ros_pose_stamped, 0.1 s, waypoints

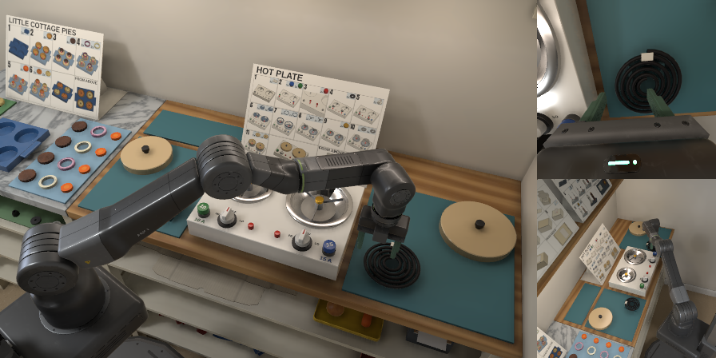R 612 -512 78, 0 0 -100, 31 -95 0, 73. Base. Camera -97 -736 1019, 55 44 -71, 62 -78 -1
pose: {position: {x: 0.6118, y: -0.5124, z: 0.0776}, orientation: {x: -0.988, y: -0.156, z: -0.001, w: 0.001}}
gripper: {position: 0.0729}
base: {forward: 0.0000, left: 0.0000, turn_left: 0.000}

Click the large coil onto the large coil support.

pose: {position: {x: 0.6121, y: -0.5147, z: 0.0637}, orientation: {x: -0.988, y: -0.155, z: -0.001, w: 0.002}}
base: {forward: -0.0002, left: 0.0001, turn_left: 0.000}
